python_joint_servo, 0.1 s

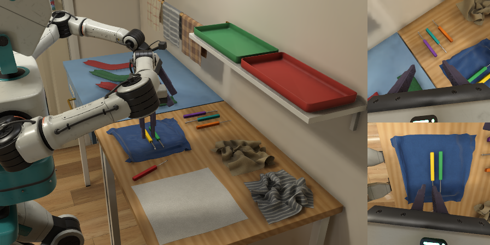R joints 109 12 -101 88 -72 84 -6, 450 -7 833, 1 0 -100, 98 -19 1, 20. L joints 111 45 -110 94 -86 55 21, 608 182 851, 45 -24 -86, -48 -88 0, 85. Torso joints 198. Base. Camera 96 -1138 1554, 34 80 -50, 92 -39 0
right.servo_j([1.897, 0.216, -1.765, 1.539, -1.254, 1.459, -0.102])
right.gripper.move(0.020)
left.servo_j([1.932, 0.780, -1.917, 1.638, -1.507, 0.964, 0.369])
left.gripper.move(0.085)
torso.move(0.198)
base.move(0.000, 0.000, 0.000)

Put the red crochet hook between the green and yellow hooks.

right.servo_j([1.915, 0.297, -1.779, 1.625, -1.245, 1.453, 0.024])
left.servo_j([1.936, 0.756, -1.927, 1.632, -1.537, 0.965, 0.451])
left.gripper.move(0.087)
